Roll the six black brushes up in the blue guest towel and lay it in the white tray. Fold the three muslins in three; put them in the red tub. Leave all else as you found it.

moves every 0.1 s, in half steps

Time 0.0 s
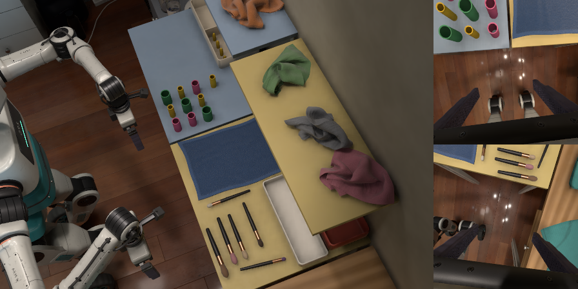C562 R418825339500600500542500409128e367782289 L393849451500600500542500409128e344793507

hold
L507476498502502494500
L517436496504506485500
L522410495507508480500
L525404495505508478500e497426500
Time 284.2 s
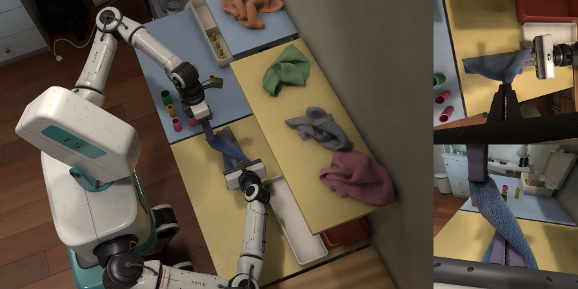C562 R476863438469547583594500535003e484818310 L461837435518595473534468412004e392768502

L475522489496502505500
L477520491498502506500
L484514494
L494506498499500502500
hold
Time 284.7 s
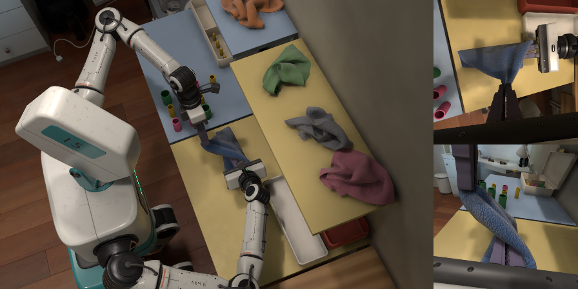C562 R476863438469547583594500535003e484818310 L457841433515594471535467412004e390770503

hold
hold
hold
hold
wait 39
R503500503 L493508496499502502500
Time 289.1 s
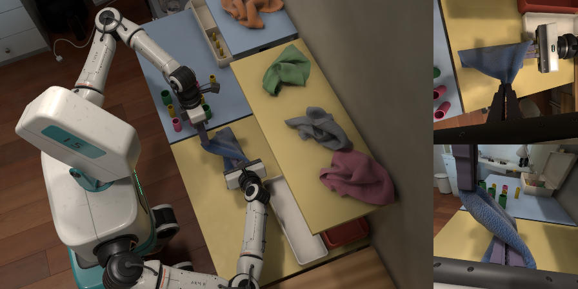C562 R476863438469547583594500535003e484818310 L457841433515594471534467412004e390770503

R503498505 L487518494497502503500
R504498508502498501500 L484524494
R504498508 L482524493499502504500
R503500505 L485522493498502506500
L487524494496502505500
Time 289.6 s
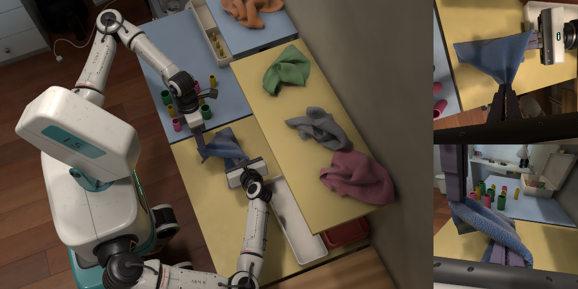C562 R477863440468546583593500536003e483819312 L453846432512594469534466412004e390772503

R503500503503502500500 L487526494497502503500
R502500504 L487526494497500503500
L488524495499500504500
R502498501 L490524497499502504500
R502500501 L491526495e506504500
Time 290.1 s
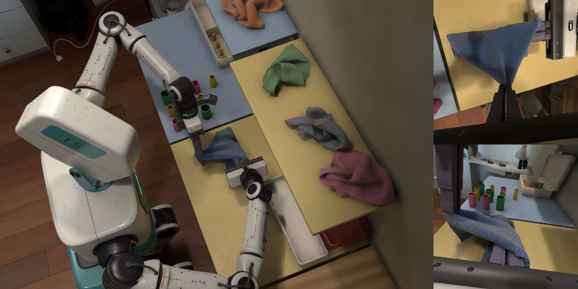C562 R477863441469545584594500535003e483820312 L450852430509594467534466413004e391776504

L491528495499502502500e503502500
R502502501 L491526498499500504500
L493524499499500504500
L496516499
R500500500
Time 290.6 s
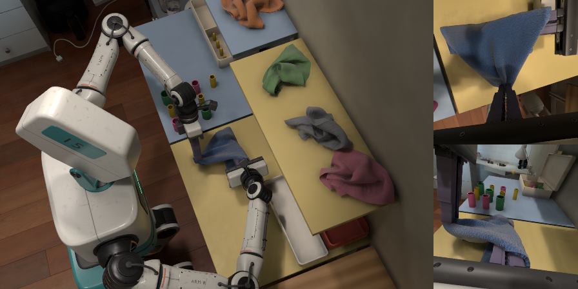C562 R478863441469545584594500535003e483820312 L448859430506594465534465413004e392777504

L498500499
hold
hold
hold
hold
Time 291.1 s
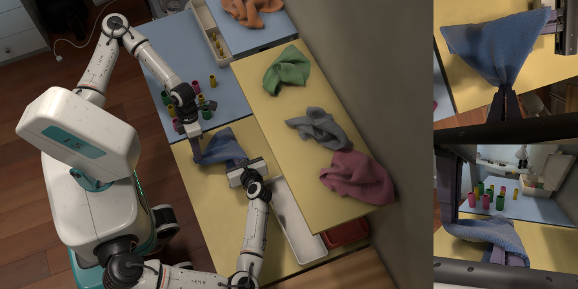C562 R478863441469545584594500535003e483820312 L448860429506594465534465413004e392777504

hold
hold
hold
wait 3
R500500500500500500509
hold
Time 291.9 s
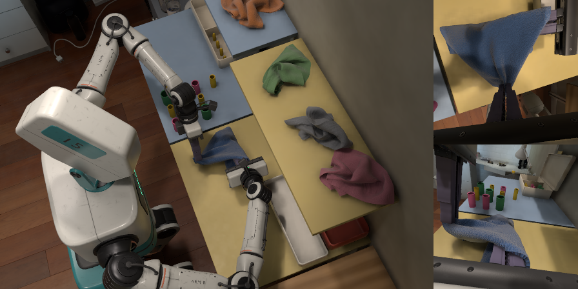C562 R478863441469545584594500535003e483820312 L448860429506594465534465413004e392777504

hold
hold
hold
hold
R501498498
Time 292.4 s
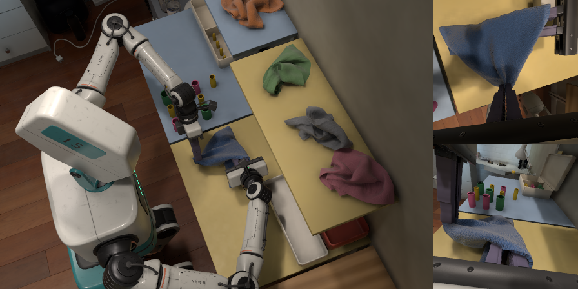C562 R478863441469545584594500535012e483820312 L448860429506594465534465413004e392777504

R505498491 L498502499
R507496482 L496502499
R508494478 L494502498
R509494477 L494502498
R509496477 L494504498
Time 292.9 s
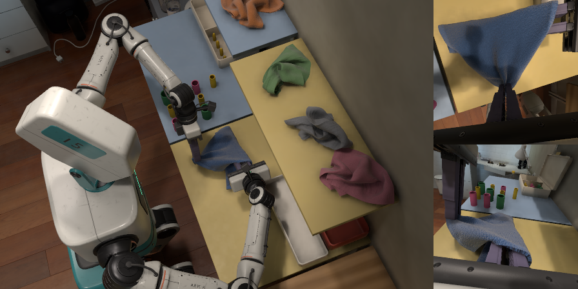C562 R480862436469545584594500535012e483820308 L447860429506594465534465413004e392777504

R508496475e500492482 L494504498
R507494477 L494502498
R508494478 L494502498
R508496478 L494504498
R509494477 L494502498
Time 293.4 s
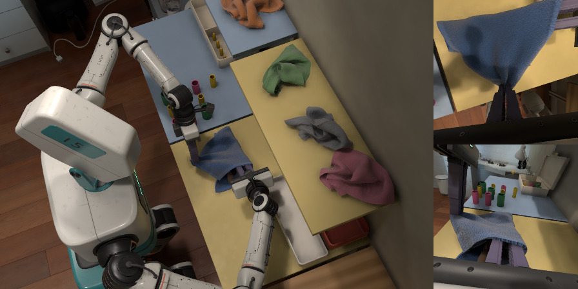C562 R482861430469545584594500535012e482819302 L445861428506594465534465413004e391778504

R509490471497498500500 L494502498
R509488465494498498500 L493502496
R510484464493500496500 L491502495
R508484462491500498500 L491502495
R508486462493500499500e504470474 L493504496
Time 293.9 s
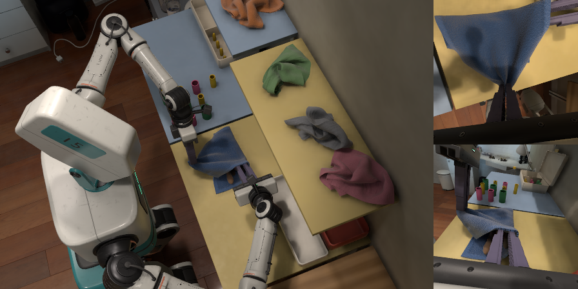C562 R484857420470551581594500535012e482814295 L443862427506594465534466413004e391778504

R510486464493500496500 L494504498
R509484465488500495500 L497502497
R509484465484500494500
R509482465484500494500
R506484468484498494500
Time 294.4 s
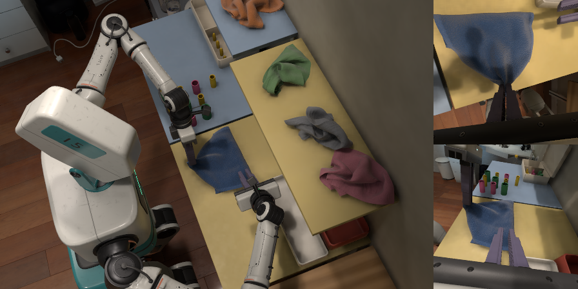C562 R487853411473560575594500535012e483804289 L443862427506594465534465413004e391778504

R504492480490498497500
hold
hold
hold
hold
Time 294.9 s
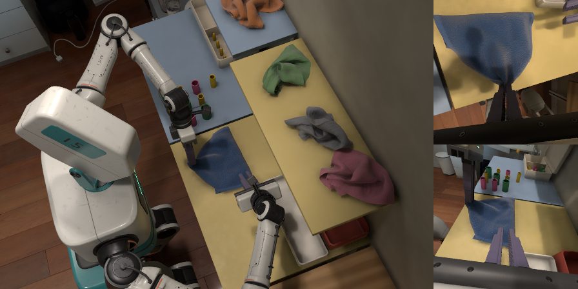C562 R487852409473564572594500535012e484802289 L443862427506594465534465413004e391778504

hold
hold
hold
hold
hold
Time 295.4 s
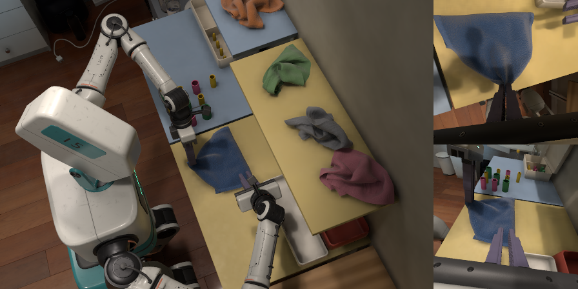C562 R487852409473564572594500535012e484802289 L443862427506594465534465413004e391778504

L507478504501500498500
L519456508
L525448511501500498500
L529452512501498496500
L531454513502498494500
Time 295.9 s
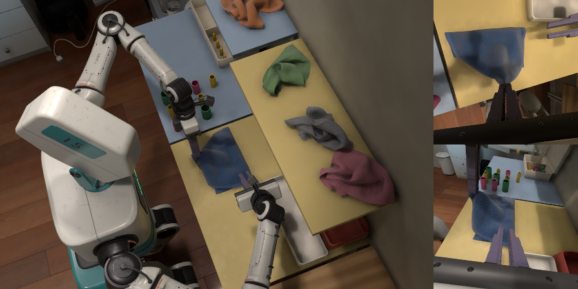C562 R487852409473564572594500535012e484802289 L449851429509594467534465413004e390775504

L535456514504498493500
L538458514503496490500
L541460517505494488500e498478496
L543462518505494488500
L544468519506496487500
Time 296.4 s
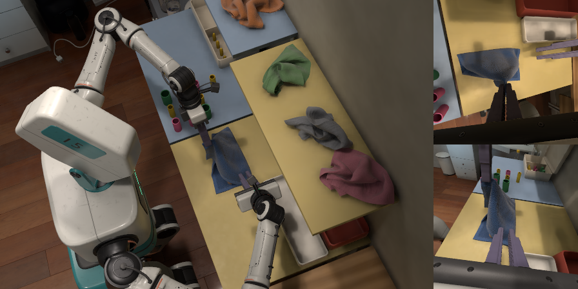C562 R487852409473564572594500535012e484802289 L460840434520594471534466413004e390770503

L550478521504496485500
L554488523504494485500
L556494524504494485500
L556498524503494484500
L556500524500494484500e507500498
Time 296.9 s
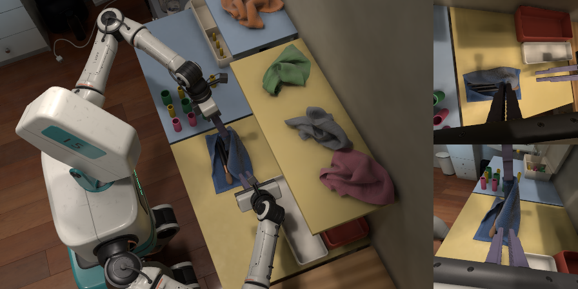C562 R487852409473564572594500535012e484802289 L474837440533591475534464413004e392770502

L556502524500494484500
L554508523497496485500
L550518519493496486500
L545526518491496489500
L540534515491498489500
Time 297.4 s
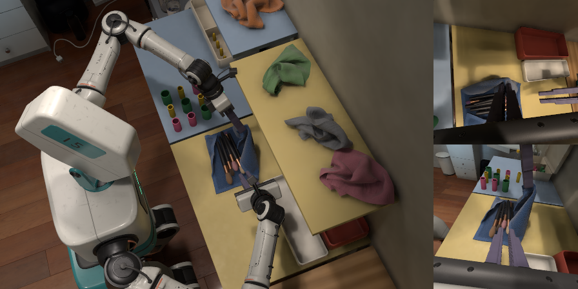C562 R487852409473564572594500535012e484802289 L488842446544585472533456417004e394774502

L536540513491498489500
L529540512492496491500
L518526507
hold
L500500500498500499500
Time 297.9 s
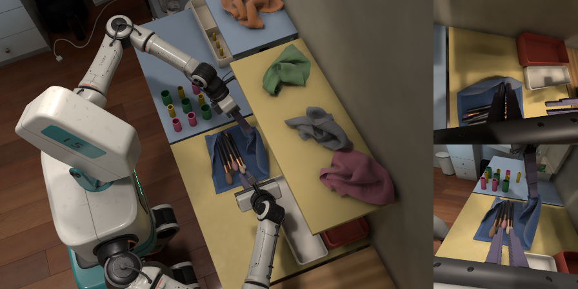C562 R487852409473564572594500535012e484802289 L493848447549582470532451419004e395779503

hold
hold
hold
hold
hold
hold
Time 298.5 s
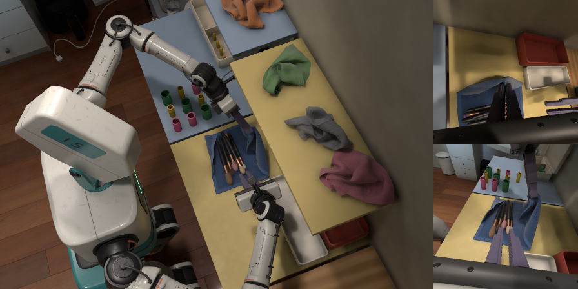C562 R487852409473564572594500535012e484802289 L493848448549581469531450419004e395779503

R477502509496500499521 L513510503494502500500
R453504518494500498500 L525522508490502499500
R447506523494500498500 L529528512488502498500
R449508523493500499500 L528528513488502498500
R448512524491500498500e514482530 L529528512488502498500
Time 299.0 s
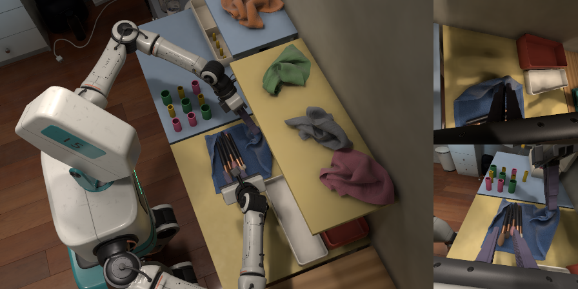C562 R477853413474568569593500536033e486800293 L499854450549579462530444423004e398784502

R448516524493500496500e513484534 L528530511488502498500e517526496
R450518525493500496500e512490539 L526530509487502500500
R454524526491500498500e512492544 L525528511487504500500
R458530525493500499500 L525530511487504500500
R461534524494500498500 L523532509487504502500
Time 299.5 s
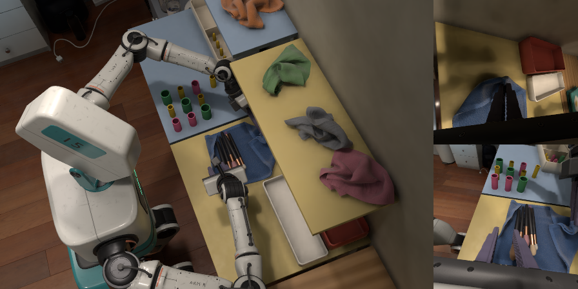C562 R462860421476574563594500535033e489797304 L507863453547573450527435430004e403793500

R464540524493500496500 L523532507487506502500
R468540522493500496500 L522530508489506501500
R481526513 L513518506
L504506501
hold
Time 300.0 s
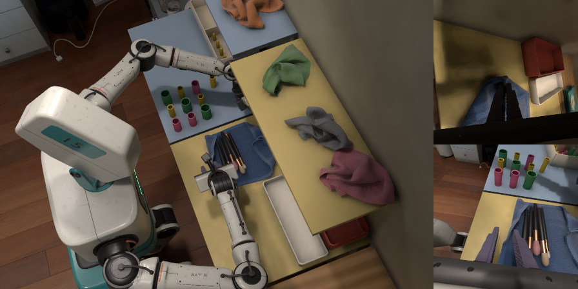C562 R457867424477576560594500535033e489800312 L510868454545570445526431433004e408800496

hold
hold
hold
R505512504501504498500
R509524505503506497500
R509530505501506496500
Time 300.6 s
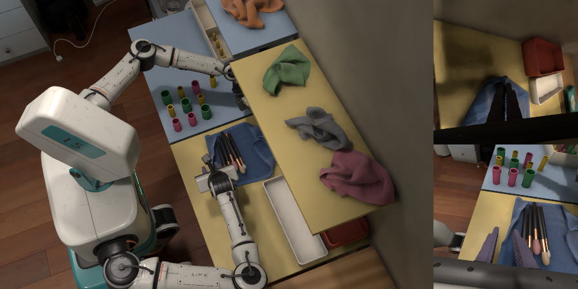C562 R458869425480576561594499533033e489801312 L510868454545570445526431433004e408800496

R510528506501506496500
R506520505501504498500
R503512500
R501508498
R500508500
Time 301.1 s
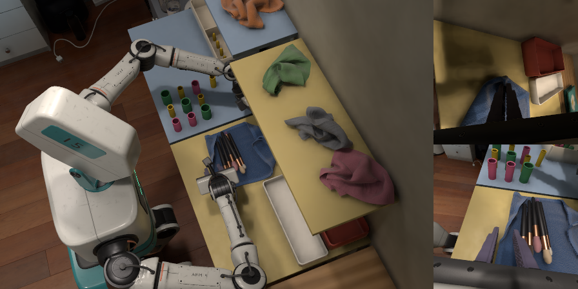C562 R459874426483576562595497530033e488804313 L510868454545570445526431433004e408800496

R500508500
R500506500
R500506500
R500506500
R500504500
